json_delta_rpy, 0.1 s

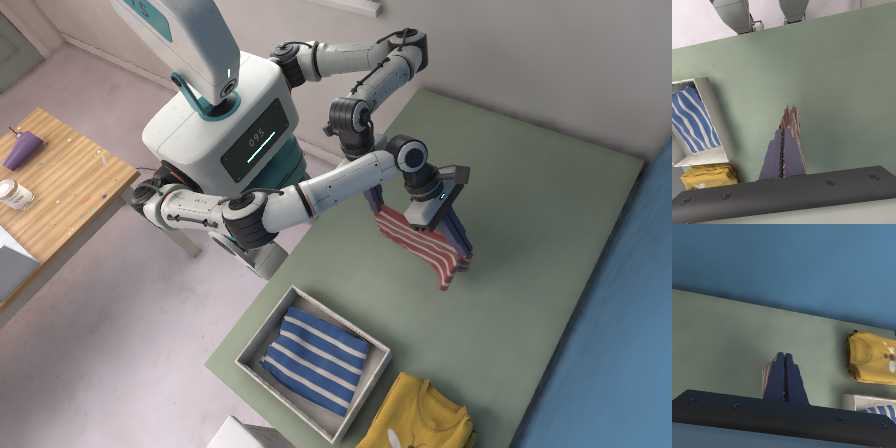R 645 49 211, 53 -6 -84, -1 -100 7, 3. L 424 53 208, 17 -9 -98, 2 100 -8, 4. Base. Camera 770 -321 1004, -43 30 -85, 80 57 -20

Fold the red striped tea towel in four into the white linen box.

{"right": {"position": {"x": -6.2, "y": -13.3, "z": 10.4}, "rotation": {"roll": -1.2, "pitch": -0.3, "yaw": 0.1}, "grip": 0.00}, "left": {"position": {"x": -6.3, "y": -13.1, "z": 10.3}, "rotation": {"roll": -1.8, "pitch": 0.2, "yaw": -0.1}, "grip": 0.00}}
